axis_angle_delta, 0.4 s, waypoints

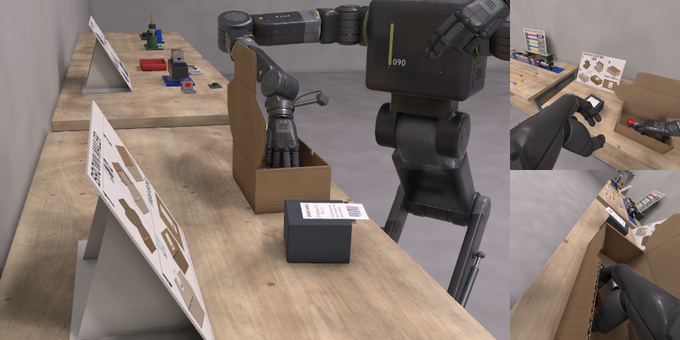R 485 -127 18, 0 0 -100, 80 61 0, 61, tips 15 9 125, 24 85 126, 7 84 126, -10 41 64, -21 39 59. L 458 190 341, 0 -63 -78, -100 0 0, 22, tips 15 -28 124, 24 -65 125, 6 -65 125, -10 -40 66, -22 -39 60. Base. Camera 1706 615 495, -79 -54 -31, -57 82 1

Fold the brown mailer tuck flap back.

right position: 0.0 0.0 2.4; gripper: 6.1; thumb: 0.0 0.0 0.0; index: 0.0 0.0 0.0; middle: 0.0 0.0 0.0; ring: 0.0 -0.1 0.1; little: 0.0 0.0 0.1
left position: 1.9 0.2 -0.4; rotation: -1.00 -0.01 0.00 3.4; gripper: 2.2; index: 0.0 0.0 0.0; middle: 0.1 0.0 0.0; ring: 0.0 0.0 0.0; little: 0.0 0.0 0.0
base: 0.0 0.0 0.0
